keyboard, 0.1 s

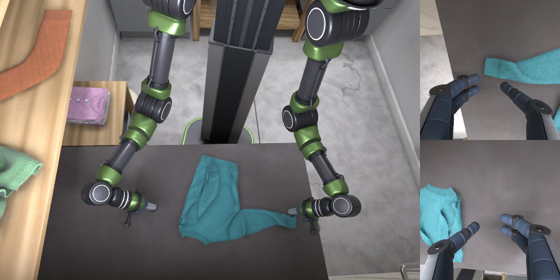R -167 1066 203, 21 98 -1, -98 21 7, 36, tips 0 -27 146, 12 26 147, -12 26 147. L 422 1101 194, 0 100 0, -100 0 10, 35, tips 0 27 146, 12 -25 147, -12 -26 147. Base. Camera 1186, 6 91 42, 100 -7 0

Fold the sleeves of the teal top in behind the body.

L> f4 s1
